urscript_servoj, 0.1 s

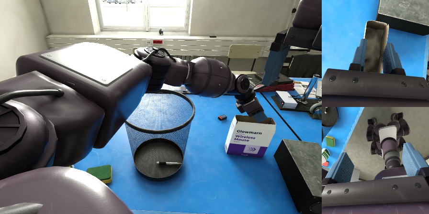R joints 107 29 -57 102 -74 105 -81, 451 84 528, 0 0 -100, 0 -100 0, 94. L joints 79 48 -84 58 123 -34 -43, 823 218 217, 45 -51 -73, -76 -65 -1, 32. Torso joints 239. Camera 161 65 638, 55 61 -57, 74 -67 0
servoj([1.8716, 0.5079, -0.9916, 1.7758, -1.2918, 1.8290, -1.4122]) # right
rq_move(0) # right
servoj([1.3796, 0.8462, -1.4599, 1.0120, 2.1476, -0.5978, -0.7585]) # left
rq_move(168) # left
set_torso([0.239])

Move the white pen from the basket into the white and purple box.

servoj([1.8712, 0.5089, -0.9912, 1.7766, -1.2917, 1.8288, -1.4125]) # right
servoj([1.4036, 0.8455, -1.4827, 1.0094, 2.1365, -0.6241, -0.7279]) # left
